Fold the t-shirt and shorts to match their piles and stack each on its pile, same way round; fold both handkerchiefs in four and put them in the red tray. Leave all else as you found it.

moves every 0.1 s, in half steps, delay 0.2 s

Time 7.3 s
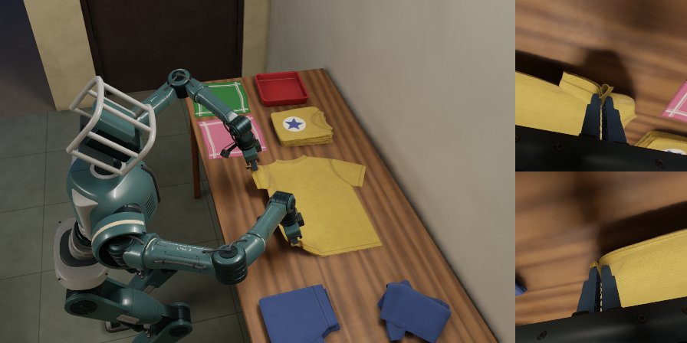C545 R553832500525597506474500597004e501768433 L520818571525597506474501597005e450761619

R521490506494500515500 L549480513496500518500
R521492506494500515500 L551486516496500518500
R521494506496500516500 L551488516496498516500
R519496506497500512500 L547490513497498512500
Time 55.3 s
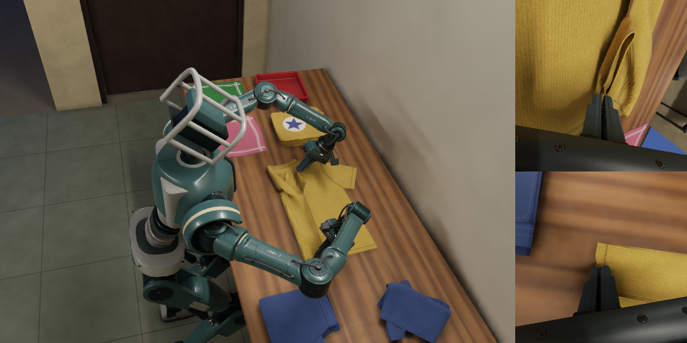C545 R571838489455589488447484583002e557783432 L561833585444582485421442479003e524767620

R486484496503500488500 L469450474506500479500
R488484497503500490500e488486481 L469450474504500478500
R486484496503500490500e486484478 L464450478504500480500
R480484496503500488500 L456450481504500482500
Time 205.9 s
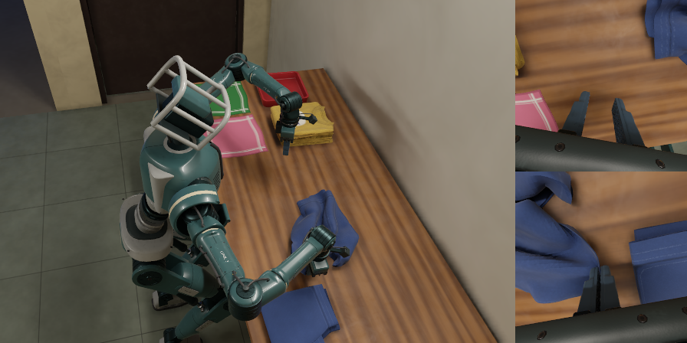C545 R562836472496599513524514404002e511779413 L548810583500600496487496401032e501760645

L533548435498476500500
L531550435498478500500
L531552439498480500500
L526552445498480500500
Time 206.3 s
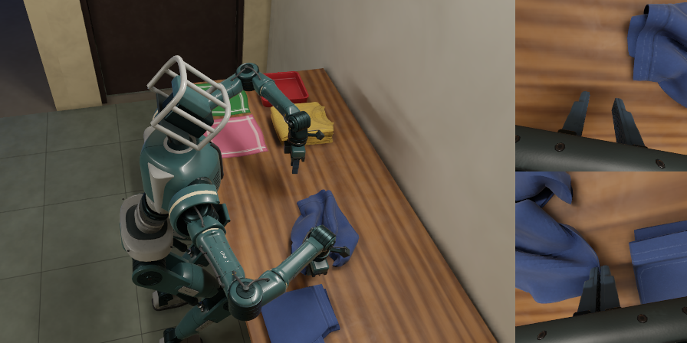C545 R562836472496599513524514404002e511779413 L555819569501600495507495400032e511763634

L524550450498482500500
L521544458498486500500
L516536466498488500500e516514466
L511526475498490498500
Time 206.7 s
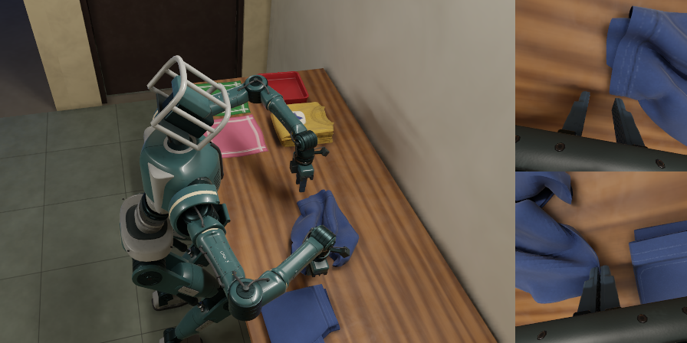C545 R562836472496599514524514404002e511779413 L561830557501600494522494403032e518768623

L506516485
L503508494500498500500
hold
hold
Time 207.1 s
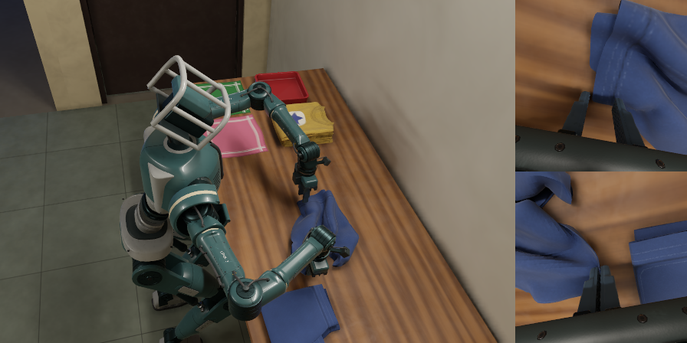C545 R562836472496599514524514404002e511779413 L564836551502600493528493404032e521770617

hold
L496516496
L493534493500498500504
L491542491
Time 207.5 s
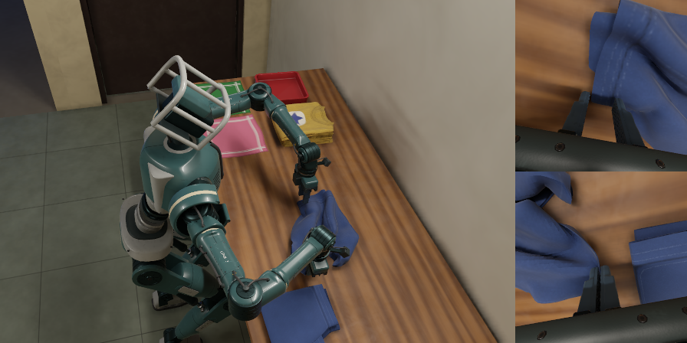C545 R562836472496599514524514404002e511779413 L564837551502600494529493404032e521771617

L493536491500498498500
L494522495500498500500
hold
hold
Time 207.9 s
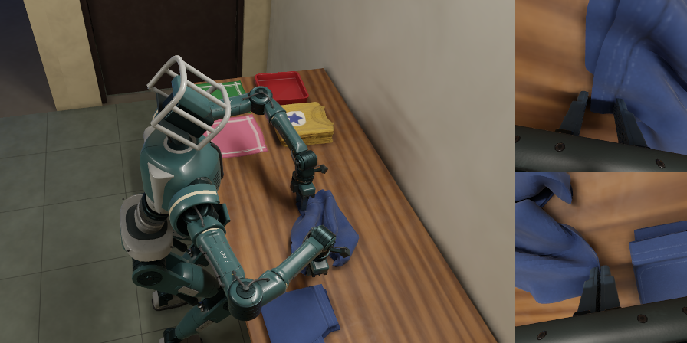C545 R562836472496599514524514404002e511779413 L562844549502600494530493405036e522774616

L498504500500500500500
L498504500500500500494
L500504498
L500504496500500500492
L500504496
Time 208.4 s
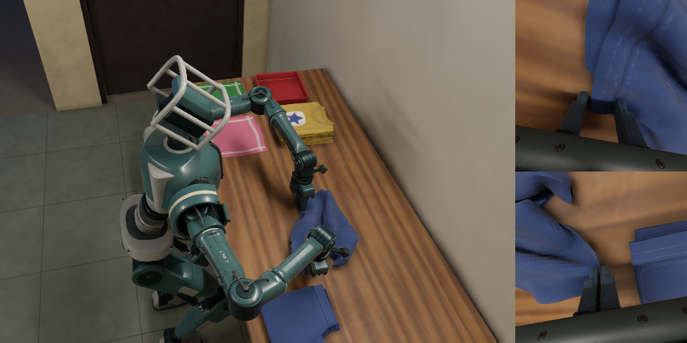C545 R562836472496599514524514404002e511779413 L562844549502600493530493405033e522774616

L500504498502500500493
L500504496
L502504498502500502494
L502504496
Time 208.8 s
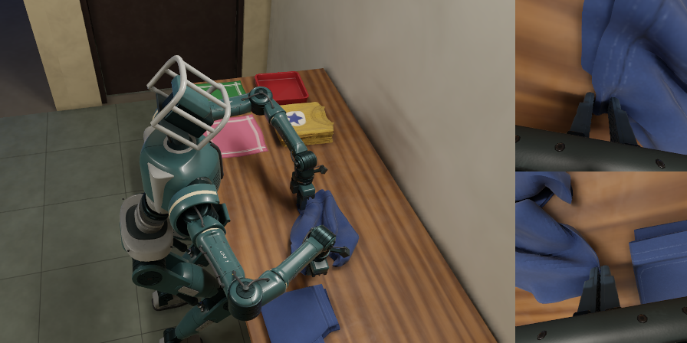C545 R562836472496599514524514404002e511779413 L562844548503600493531492405019e522774616

L502506498500500500494
L502506496500500500494
L500506498
L500506498
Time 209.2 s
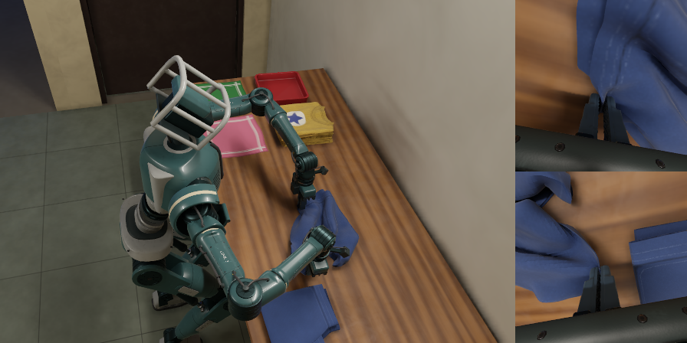C545 R562836472496599514524514404002e511779413 L562844547502600493530492405005e522775614

hold
hold
R502496498500500498500 L500500500
R506490501 L502494502502500498500
R510482501500500496500 L504482504502500496500
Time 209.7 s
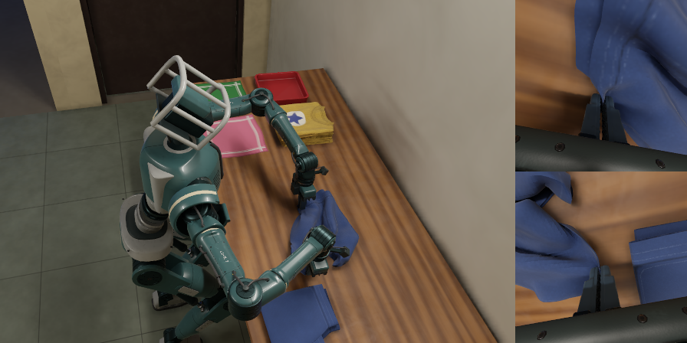C545 R562836472496599514524514404002e511779413 L563844547502600493531493405005e522775614

R512474501e504486504 L503470508502500496500
R516466502499500494500 L505460511505500494500
R520458502499500492500 L507454513505500492500
R522456502499500492500 L509446513505500492500
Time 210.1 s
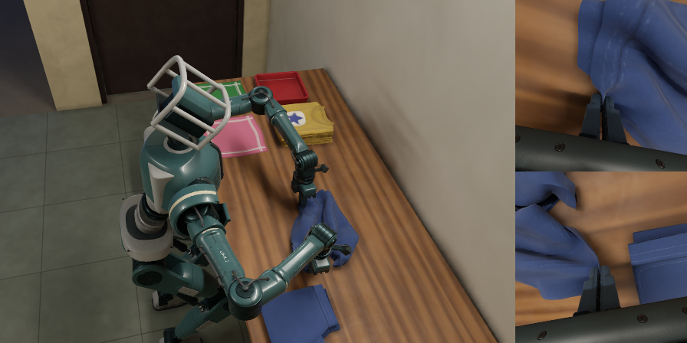C545 R564832472498599514525514404002e511777414 L563840548504600495530494405005e522771615

R524452505499500492500 L510442515507500493500
R526450505499500492500 L510442515507500493500
R526448505499500492500 L510444515507500493500
R528448505499500490500 L512442517507500493500
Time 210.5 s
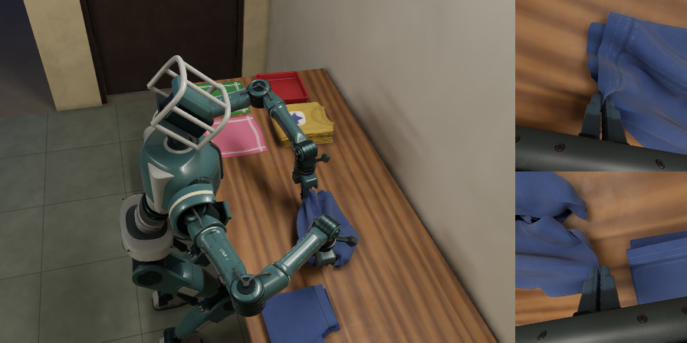C545 R569823473504599513525512404002e513775415 L565830551510600499530496405005e520765616

R528450505499500490500 L512440517507500493500
R529448507501500490500 L514440518505500491500
R533446508501500488500 L516438518505500489500
R537440508502500486500 L520434520506500487500
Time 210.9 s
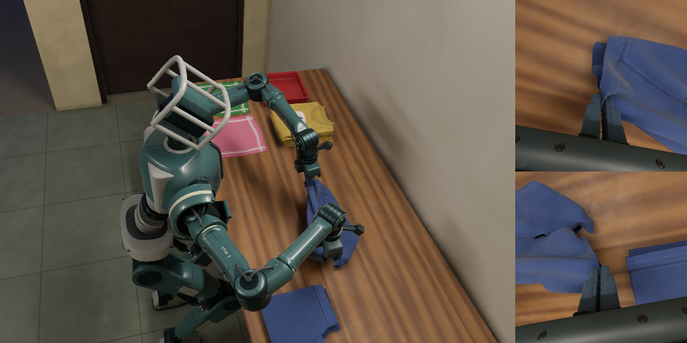C545 R574812474510599513526510404002e516772417 L567818554515599503530498405005e518758616

R539436508504502486500 L522428521506500487500
R543432511504502486500e516470518 L524424523506502487500
R545432511504502486500e518464522 L526424523506502487500
R547430511502500484500 L527422525506500487500
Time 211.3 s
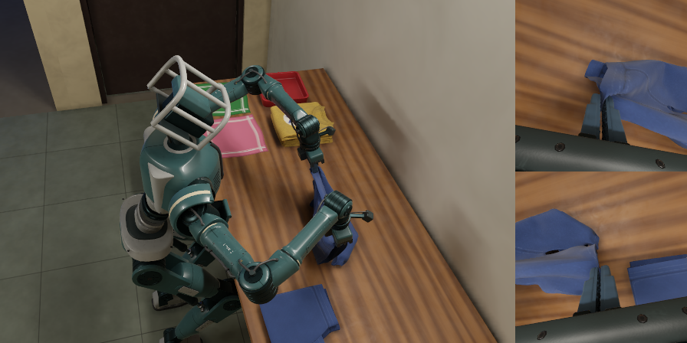C545 R582800476519597515526510404002e519768420 L571804557524597506529499404005e515752617

R547430511502500484500 L529422525506500487500
R547432509502502484500 L529426525508502487500
R545436507502502484500 L527430525508502487500
R542442507502502484500 L525436525508500487500
